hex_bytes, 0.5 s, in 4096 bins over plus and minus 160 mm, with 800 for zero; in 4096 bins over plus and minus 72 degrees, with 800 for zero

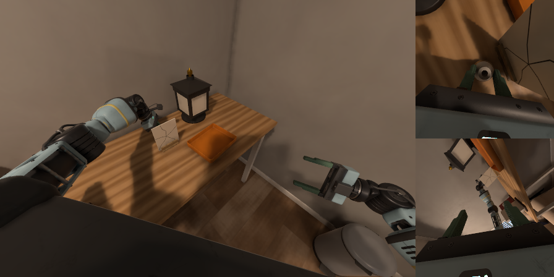R 319 410 248, -89 6 46, -19 86 -47, 83. L -254 528 565, 40 92 5, 11 1 -99, 38. Base. Camera 576, 0 71 70, 100 0 0

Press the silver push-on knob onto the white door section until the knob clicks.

8008008008008008003E68267FF798800800800FF6800800800
